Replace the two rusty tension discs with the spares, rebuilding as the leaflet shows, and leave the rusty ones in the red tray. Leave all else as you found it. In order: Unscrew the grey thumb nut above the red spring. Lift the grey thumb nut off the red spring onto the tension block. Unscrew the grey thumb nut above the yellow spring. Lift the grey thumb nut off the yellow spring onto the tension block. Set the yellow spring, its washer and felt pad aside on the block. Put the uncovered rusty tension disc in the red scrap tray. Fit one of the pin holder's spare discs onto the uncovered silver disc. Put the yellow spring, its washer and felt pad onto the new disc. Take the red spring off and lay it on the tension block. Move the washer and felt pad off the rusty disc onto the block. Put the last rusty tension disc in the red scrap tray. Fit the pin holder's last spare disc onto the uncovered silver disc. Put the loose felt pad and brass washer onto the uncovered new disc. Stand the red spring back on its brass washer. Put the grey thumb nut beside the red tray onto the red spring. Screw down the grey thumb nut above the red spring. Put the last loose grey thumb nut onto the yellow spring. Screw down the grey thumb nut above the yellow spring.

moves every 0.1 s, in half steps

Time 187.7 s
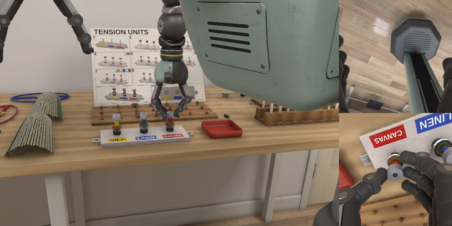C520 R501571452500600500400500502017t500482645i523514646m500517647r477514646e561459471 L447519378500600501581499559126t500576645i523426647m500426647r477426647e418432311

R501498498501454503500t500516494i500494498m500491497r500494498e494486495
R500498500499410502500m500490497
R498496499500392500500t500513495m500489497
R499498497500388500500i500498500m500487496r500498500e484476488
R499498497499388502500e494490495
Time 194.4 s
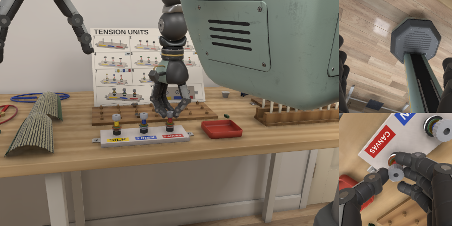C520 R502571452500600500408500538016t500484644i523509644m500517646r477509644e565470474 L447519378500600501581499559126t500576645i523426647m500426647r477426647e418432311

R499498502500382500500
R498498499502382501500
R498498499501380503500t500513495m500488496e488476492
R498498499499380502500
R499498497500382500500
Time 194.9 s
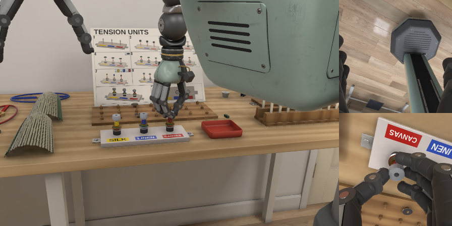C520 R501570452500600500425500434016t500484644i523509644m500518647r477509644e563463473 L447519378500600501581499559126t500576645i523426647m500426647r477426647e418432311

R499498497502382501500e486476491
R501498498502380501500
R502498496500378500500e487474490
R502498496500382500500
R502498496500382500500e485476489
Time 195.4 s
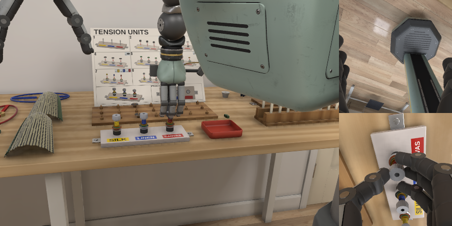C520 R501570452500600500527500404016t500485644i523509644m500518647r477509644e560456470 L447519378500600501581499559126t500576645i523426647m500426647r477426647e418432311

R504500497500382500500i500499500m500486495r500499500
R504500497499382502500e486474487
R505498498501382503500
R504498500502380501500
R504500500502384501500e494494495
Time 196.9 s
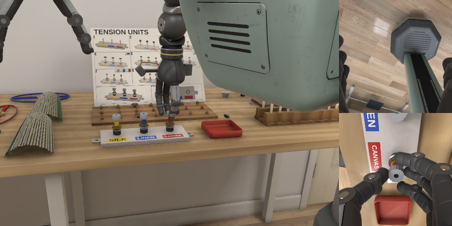C520 R501570451500600500468500595019t500482645i523508644m500519647r477508644e555446465 L447519378500600501581499559126t500576645i523426647m500426647r477426647e418432311

R503500504500516500500t500500499i500502500m500501499r500502500
R502498501500574500500t500500499i500502500m500502500r500502500e514528518
R502498501500608500500t500496499i500506500m500505500r500506500e521544525
R501500503500616500500t500493500i500511502m500505500r500511502
R502500501500618500500t500492500i500511502m500503500r500511502
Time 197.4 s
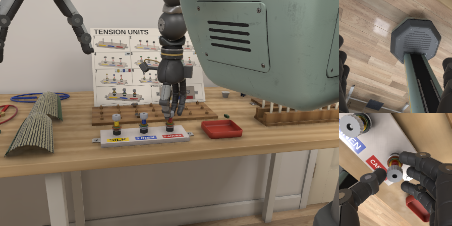C520 R501570452500600500545500589028t500477644i523516645m500523647r477516645e559453469 L447519378500600501581499559126t500576645i523426647m500426647r477426647e418432311

R501498498500618500500t500496500i500508502m500501500r500508502
R501498498501618498500t500499500i500505501m500499500r500505501
R503498499501616498500i500503501r500503501e504522506
R503498499500618500500
R503500499500618500500
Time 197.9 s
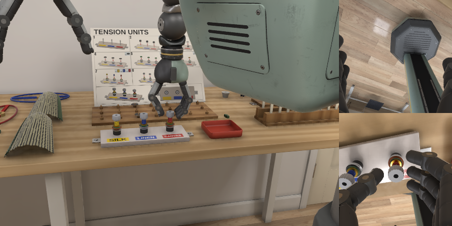C520 R501570452500600500600500499030t500475644i523523646m500523647r477523646e562460472 L447519378500600501581499559126t500576645i523426647m500426647r477426647e418432311

R503500499500618500500
R501500498500618500500e504522506
R501498498498618499500e501508503
R501498498498618499500
R503498499500616500500
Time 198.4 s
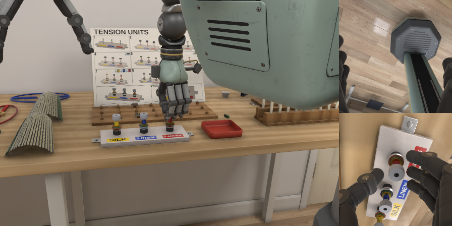C520 R501570452500600500543500410030t500475644i523523646m500523647r477523646e564466473 L447519378500600501581499559126t500576645i523426647m500426647r477426647e418432311

R502498501500618500500e506522505
R502498501500618500500
R503500499500618500500e498508499
R503500499500618500500e500502500
R501498498498618499500e496492498
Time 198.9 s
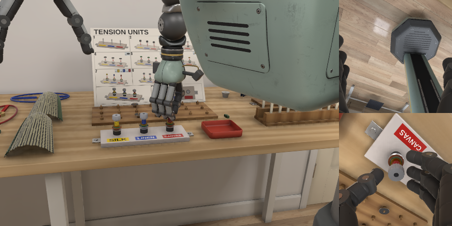C520 R501570452500600500437500422030t500475644i523523646m500523647r477523646e565469474 L447519378500600501581499559126t500576645i523426647m500426647r477426647e418432311

R501498498498618499500
R503498499500618500500e496498498
R503500499500618500500e498494499
R502498501500618500500
R503498499498620499500t500502500i500497500m500496500r500497500e502512501
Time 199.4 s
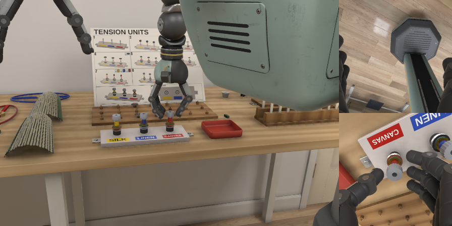C520 R501570452500600500403500523030t500475644i523523646m500523647r477523646e565469474 L447519378500600501581499559126t500576645i523426647m500426647r477426647e418432311

R503498499498616499500t500506500i500493500m500495500r500493500e498496499
R503498499500588500500t500509500i500495500m500495500r500495500
R501498498500544500500t500506501i500495500m500495500r500495500
R503500499500512500500t500499500i500495500m500495500r500495500
Rt500502500i500499500m500499500r500499500
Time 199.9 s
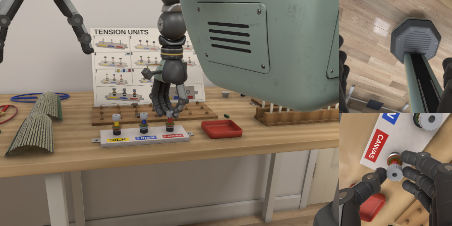C520 R501570452500600500428500569019t500479645i523515647m500517647r477515647e565470474 L447519378500600501581499559126t500576645i523426647m500426647r477426647e418432311

Rt500509497i500497499m500497499r500497499
R501500498500472500500t500515495i500496498m500495498r500496498
R501500498500424500500t500514494i500495498m500494497r500495498e491480496
R500498500501392503500t500514494i500496498m500492497r500496498
R499498502501382503500t500512495
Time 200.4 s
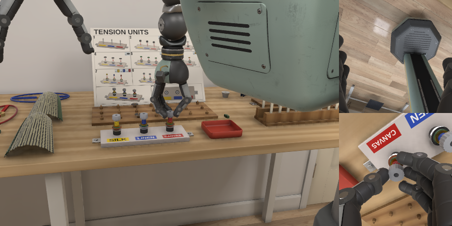C520 R502570452500600500402500517016t500484644i523510644m500518647r477510644e564467474 L447519378500600501581499559126t500576645i523426647m500426647r477426647e418432311

R497498501499382502500t500513495i500497499m500489496r500497499e488474492
R498498499500380500500
R498498499502380501500
R499498497501378503500m500488496
R499498497499380502500e485472489
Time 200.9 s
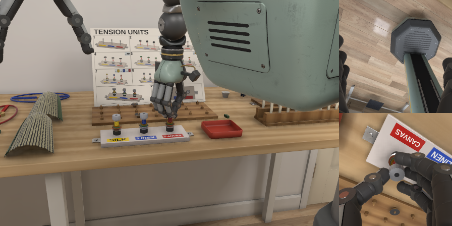C520 R501570452500600500441500419016t500484644i523508643m500518647r477508643e562461472 L447519378500600501581499559126t500576645i523426647m500426647r477426647e418432311

R500498496500380500500m500487496
R502498496502380501500
R502498496502380501500e487476490
R502498496500382500500
R504498497500382500500e484472486
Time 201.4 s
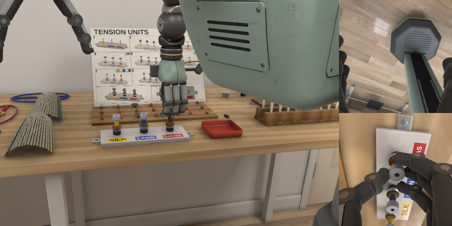C520 R501570452500600500548500412016t500484644i523508643m500518647r477508643e559453469 L447519378500600501581499559126t500576645i523426647m500426647r477426647e418432311

R504498497500382500500
R505498498502384501500
R504498500501382503500e497494496
R504498500499382502500e500502500
R506498501500380500500e500504500
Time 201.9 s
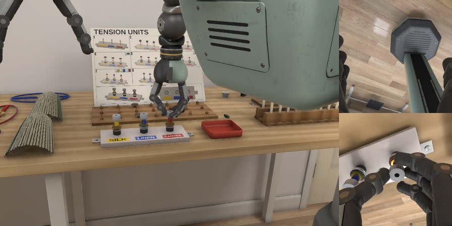C520 R501570452500600499600500504016t500484644i523508643m500518647r477508643e556449467 L447519378500600501581499559126t500576645i523426647m500426647r477426647e418432311

R504498502502380501500
R504498502502382501500e498498499
R504498502501382503500
R503498504501380503500e505504504
R503498504502380501500
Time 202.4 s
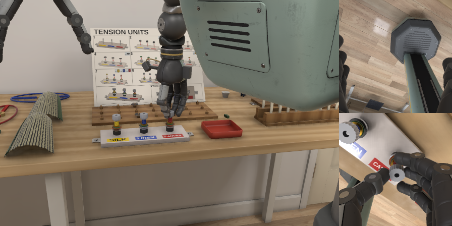C520 R501570451500600500540500592016t500484644i523508643m500518647r477508643e556448466 L447519378500600501581499559126t500576645i523426647m500426647r477426647e418432311

R503498504500382500500t500506498m500493498
R503498504499382502500t500501500m500501500
R501498503501410503500t500499500i500501500r500501500
R501498503502458501500m500501500
R503500504500516500500t500500499i500502500m500501500r500502500
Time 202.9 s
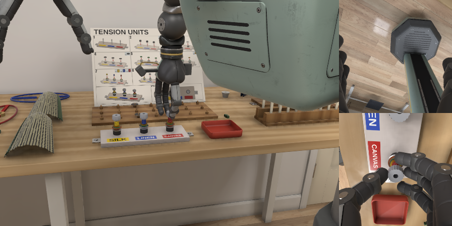C520 R501570452500600500468500595020t500481645i523508643m500519647r477508643e553444463 L447519378500600501581499559126t500576645i523426647m500426647r477426647e418432311

R504500502500574500500t500500499i500502500m500502500r500502500e521540525
R502498501500606500500t500497499i500506501m500505500r500506501e535562538
R502498501500616500500t500494500i500510502r500510502
R502500501500618500500t500493500i500511502m500502499r500511502
R501500498500616500500i500508502r500508502
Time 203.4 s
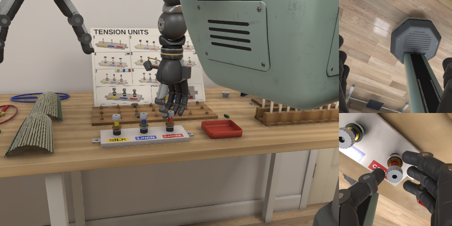C520 R501570452500600500564500577029t500476644i523519645m500523646r477519645e560455470 L447519378500600501581499559126t500576645i523426647m500426647r477426647e418432311

R501498498500616500500t500498501i500505502r500505502
R503498499500620500500i500503501r500503501
R504498500498620499500t500501500
R503500499498618499500t500501500m500500501
R503500499500618500500e503518504
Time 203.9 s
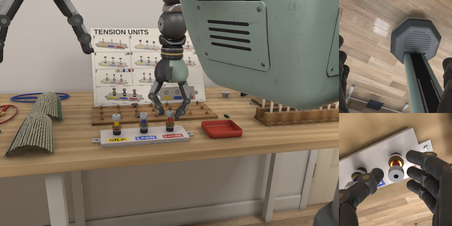C520 R501570452499600500597500476030t500475645i523523647m500523647r477523647e563464473 L447519378500600501581499559126t500576645i523426647m500426647r477426647e418432311

R501498498501618498500e499508502
R501496498501616498500
R501498498500618500500e503518504
R503500499500618500500
R502500501498616499500
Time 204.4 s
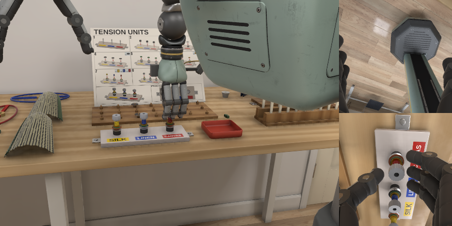C520 R501570452500600500522500403030t500475645i523523647m500523647r477523647e564468474 L447519378500600501581499559126t500576645i523426647m500426647r477426647e418432311

R503500499498620499500e498502499
R503498499500620500500
R501496498500616500500e500502500
R503500499500618500500e498502499
R502498501500618500500e496492498
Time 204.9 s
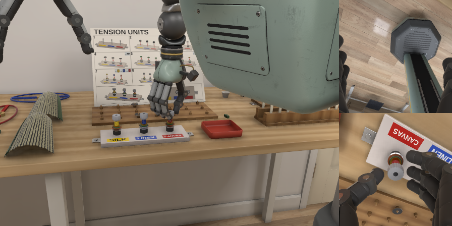C520 R501570452500600501422500438030t500475645i523523647m500523647r477523647e565469474 L447519378500600501581499559126t500576645i523426647m500426647r477426647e418432311

R503498499498616499500e496496498
R503498499498618499500
R503500499500618500500e498500499
R503500499500618500500t500503500i500496500m500496500r500496500
R501498498500618500500t500507500i500495500m500494500r500495500e503510504
